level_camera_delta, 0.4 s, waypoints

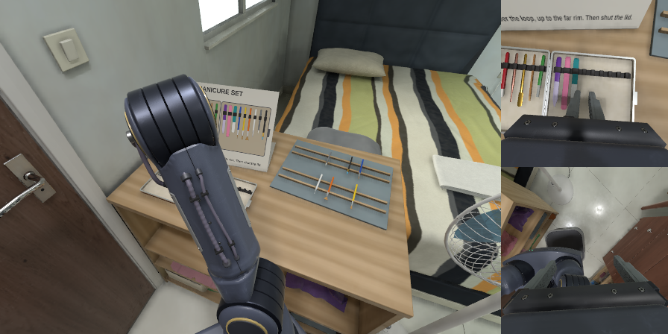R 350 337 -218, 0 100 0, 39 0 -92, 110. L -113 616 522, 15 91 38, 93 0 -37, 15. Base. Head 67 44. Camera 659, 0 70 72, 100 0 0

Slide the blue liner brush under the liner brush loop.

R501500500500500500500 L657483465501503500500 B500500500
